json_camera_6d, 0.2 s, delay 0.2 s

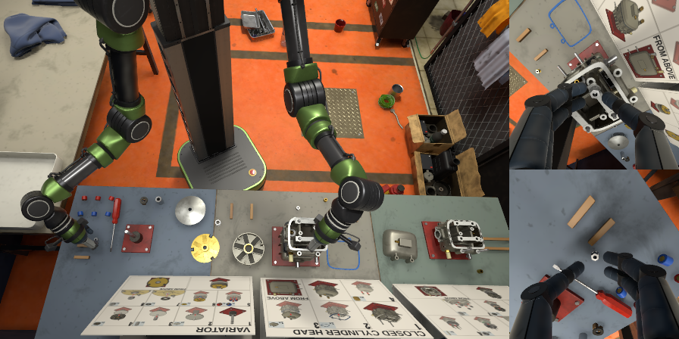R -564 236 997, -4 41 91, -74 -63 25, 25, tips 0 -22 145, 12 20 147, -12 20 147. L 182 193 831, -4 40 91, -66 68 -33, 20, tips 0 19 145, 12 -18 147, -12 -18 146. Base. Camera 1080, 4 -41 -91
{"right": {"position": [-0.564, 0.236, 0.997], "rotation": [-0.670, 0.667, -0.326, -0.741, -0.625, 0.245], "gripper": 0.025, "thumb": [0.000, -0.022, 0.145], "index": [0.012, 0.020, 0.147], "middle": [-0.012, 0.020, 0.147]}, "left": {"position": [0.182, 0.193, 0.831], "rotation": [0.752, 0.615, -0.237, -0.658, 0.678, -0.328], "gripper": 0.020, "thumb": [0.000, 0.019, 0.145], "index": [0.012, -0.018, 0.147], "middle": [-0.012, -0.018, 0.146]}, "base": [0.000, 0.000, 0.000]}

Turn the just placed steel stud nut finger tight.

{"right": {"position": [-0.563, 0.236, 0.997], "rotation": [-0.670, 0.666, -0.328, -0.741, -0.625, 0.246], "gripper": 0.026, "thumb": [0.000, -0.022, 0.146], "index": [0.012, 0.021, 0.147], "middle": [-0.012, 0.021, 0.147]}, "left": {"position": [0.182, 0.193, 0.832], "rotation": [0.759, 0.605, -0.241, -0.651, 0.684, -0.330], "gripper": 0.014, "thumb": [0.000, 0.014, 0.145], "index": [0.012, -0.012, 0.147], "middle": [-0.012, -0.013, 0.146]}, "base": [0.000, 0.000, 0.000]}
